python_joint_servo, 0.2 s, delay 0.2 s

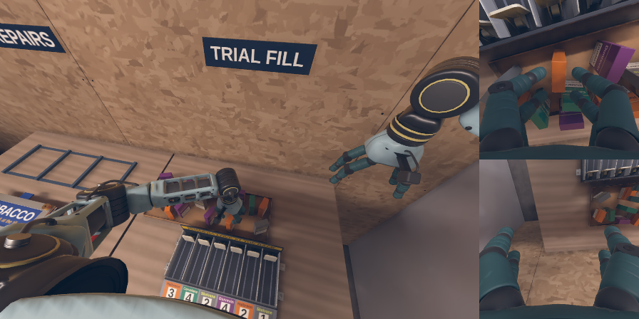R joints 100 50 -85 109 100 -99 -30, 441 -181 443, 0 0 -100, 0 100 0, 112, tips 19 -66 131, 19 66 131, -19 66 131, -19 -66 131. L joints 37 38 -69 99 -132 83 136, 404 146 118, 0 0 -100, 18 98 0, 31, tips 19 24 131, 19 -24 131, -19 -24 131, -19 23 131. Torso joints 938. Base. Head 17 49. Camera 129 23 785, 63 20 -75, 30 -95 0
right.servo_j([1.737, 0.869, -1.490, 1.904, 1.742, -1.731, -0.518])
right.gripper.move(0.112)
right.move_thumb(0.019, -0.066, 0.131)
right.move_index(0.019, 0.066, 0.131)
right.move_middle(-0.019, 0.066, 0.131)
right.move_ring(-0.019, -0.066, 0.131)
left.servo_j([0.649, 0.660, -1.197, 1.737, -2.297, 1.444, 2.370])
left.gripper.move(0.031)
left.move_thumb(0.019, 0.024, 0.131)
left.move_index(0.019, -0.024, 0.131)
left.move_middle(-0.019, -0.024, 0.131)
left.move_ring(-0.019, 0.023, 0.131)
torso.move(0.938)
base.move(0.000, 0.000, 0.000)
head.move(0.301, 0.849)

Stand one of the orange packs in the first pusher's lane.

left.servo_j([0.645, 0.653, -1.201, 1.721, -2.303, 1.434, 2.366])
left.move_thumb(0.019, 0.023, 0.131)
left.move_ring(-0.019, 0.024, 0.131)
